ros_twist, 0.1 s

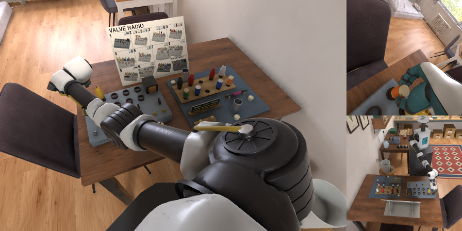R 706 -205 110, -3 -2 -100, 100 -8 -3, 23, tips 15 26 124, 24 64 125, 6 63 126, -10 43 56, -22 42 51. Base. Head -49 53. Camera 57 -59 698, 37 -46 -81, -75 -66 2

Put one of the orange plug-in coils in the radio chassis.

twist: {linear: {x: 0.002, y: 0.000, z: 0.016}, angular: {x: 0.00, y: 0.00, z: 0.00}}
gripper: {position: 0.025}
thumb: {thumb_x: 0.001, thumb_y: -0.033, thumb_z: 0.001}
index: {index_x: 0.000, index_y: 0.031, index_z: 0.001}
middle: {middle_x: 0.001, middle_y: 0.030, middle_z: 0.000}
ring: {ring_x: 0.000, ring_y: 0.000, ring_z: 0.000}
little: {little_x: 0.000, little_y: 0.000, little_z: 0.000}
cmd_vel: {linear: {x: 0.000, y: 0.000}, angular: {z: 0.00}}
head: {pan: 0.00, tilt: 0.00}
